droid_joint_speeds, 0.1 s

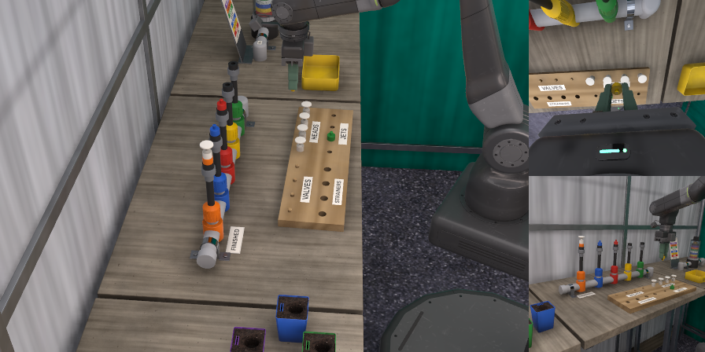R joints -16 30 76 0 74 -10, 562 78 158, 0 0 -100, 45 -89 0, 18. Torso joints 404. Base. Camera -189 1369 1063, 43 -66 -62, -84 -53 -1

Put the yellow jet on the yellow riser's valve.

[-0.23, 0.15, -0.63, 0.00, 0.48, 0.23, 0.89, 0.000, 0.000, 0.000, 0.00]
